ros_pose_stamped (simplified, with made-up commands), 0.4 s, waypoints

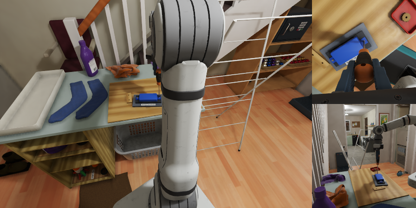R 484 -222 195, -1 0 -100, -84 -54 1, 27. Camera -8 107 567, 60 -38 -70, -53 -85 0
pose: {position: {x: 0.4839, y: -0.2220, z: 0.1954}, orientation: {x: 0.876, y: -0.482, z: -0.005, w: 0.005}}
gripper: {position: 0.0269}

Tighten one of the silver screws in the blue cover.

pose: {position: {x: 0.4869, y: -0.2223, z: 0.1922}, orientation: {x: 0.590, y: -0.807, z: -0.002, w: 0.006}}
gripper: {position: 0.0175}
